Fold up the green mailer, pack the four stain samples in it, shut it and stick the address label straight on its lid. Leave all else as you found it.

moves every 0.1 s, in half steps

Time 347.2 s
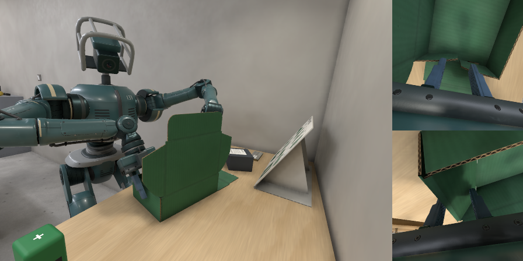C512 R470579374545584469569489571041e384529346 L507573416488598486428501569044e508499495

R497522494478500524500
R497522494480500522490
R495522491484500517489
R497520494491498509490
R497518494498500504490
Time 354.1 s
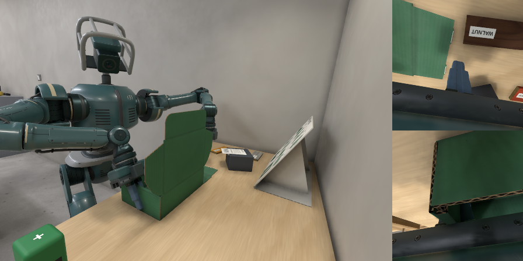C512 R464587370543586473550502586009e378529344 L513578463501600500550500587000e505509536

L498498498
hold
hold
L503526494
L505552490
L503562488e512522483
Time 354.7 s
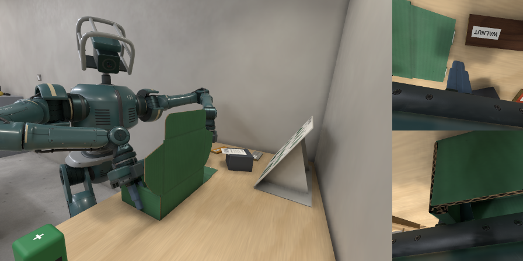C512 R464587370543586473550502586009e378529344 L514583462500600500550499587000e506510534

L497552490e511530485
L493534489
L495518487
L495506487
L493506485
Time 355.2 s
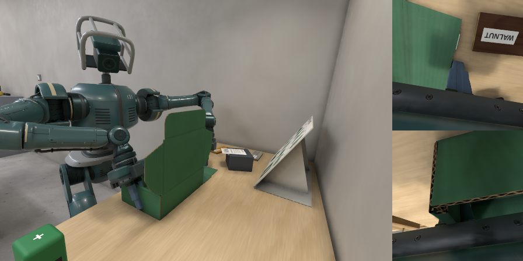C512 R464587370543586472550503586009e378529344 L513590460501600501550499587000e508514531

L493506487
L495504489
L495490489
L495474489
L495458489
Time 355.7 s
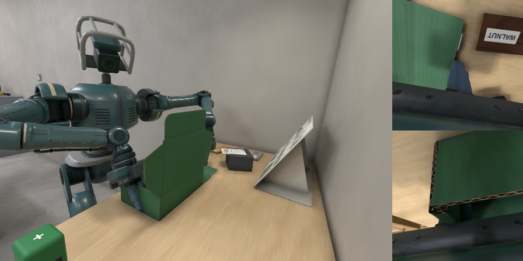C512 R464587369543586473551503586009e378529344 L512588459501600501550498587000e509513530

L493454487
L491452485
L488452481498500502500
L484458472494500503500
L483464466489500505500
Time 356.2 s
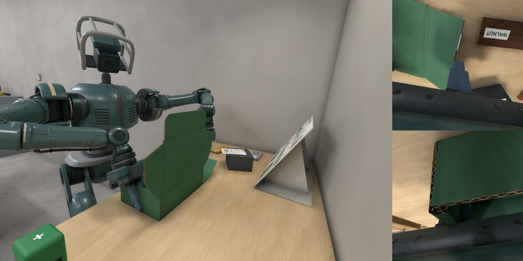C512 R464587369543586473550503586009e378529344 L510576455500600500550500587000e508510529

L481476466487500507500
L485488470489498507500e499490494
L500506498
L518518528496500502500
L526530543
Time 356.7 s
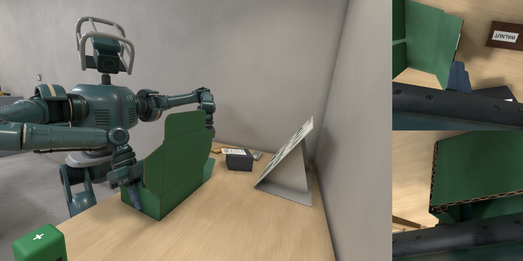C512 R464587369543586473550502586009e378529344 L509575453496600493549508587000e507510531

L524538540
L517544530
L510546517
L505548511
L503546506
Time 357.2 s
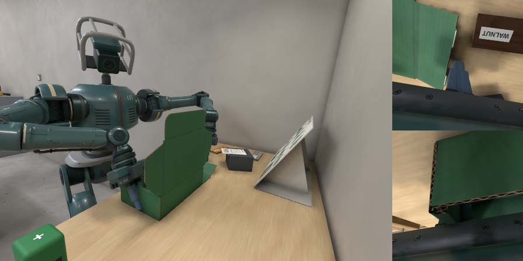C512 R464587370543586473550502587009e378529344 L513586460496600492549509587000e506515537

L504530504
hold
hold
hold
L491502489
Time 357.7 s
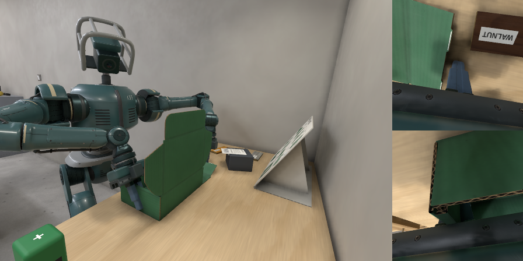C512 R464587370543586473550502587009e378529344 L513590461496600492549509587000e506517537

L482502480498498502500
L482486476489498507500
L488468481481498510500e490496521
L488458479479500512500
L486460475481500510500
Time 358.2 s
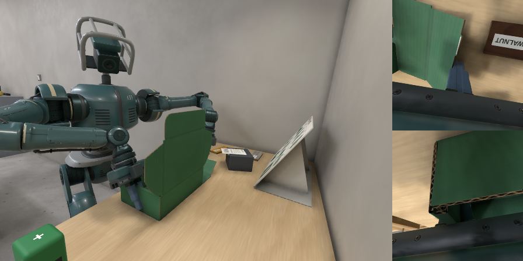C512 R464587370543586473550502587009e377529344 L509583455489597480547523585000e505516538

L485464470485500509500
L485472468487500507510
L485484468489500505500
L487492471491500505521
L486496475494500501500
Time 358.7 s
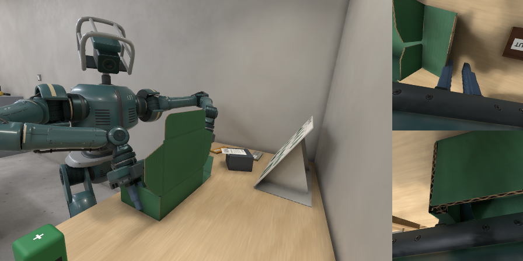C512 R464587370543586473550502587009e378529344 L505578448484594471546533582023e506515538

L488492475496498498523
L488478473495496491500
L489466471491494485526
L487464465488492481500
L486470459484490478519e501478486
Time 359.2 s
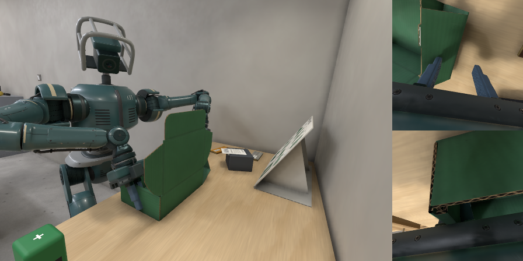C512 R464587369543586473550502586009e378529344 L502571440496593463546534582063e506513535

L484480452482488476500
L483490448480488474509
L481498444482488474500
L477504442482488474496
L475508441484488476500
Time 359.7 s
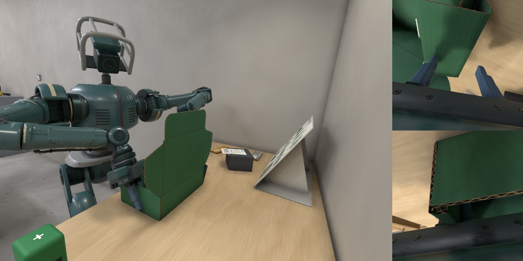C512 R464587369543586473550502587009e378529344 L496569427522584450545537581072e509508525

L477510446488490481487
L482512458491494487500
L486516473497498494500
L493518485502500496500
L497522492509500495496e499492464
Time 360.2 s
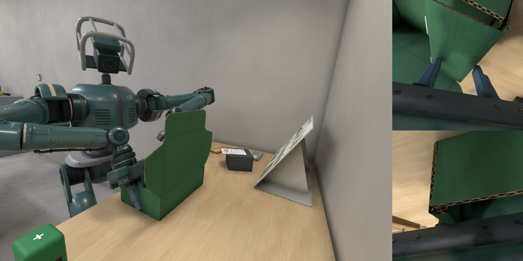C512 R464587369543586473550502587009e378529344 L492572418532579448545535582056e511508510

L498524496513500493500
L500524498517500492497
L500524500523500490500
L500524500525500488493
L502522502527500486500
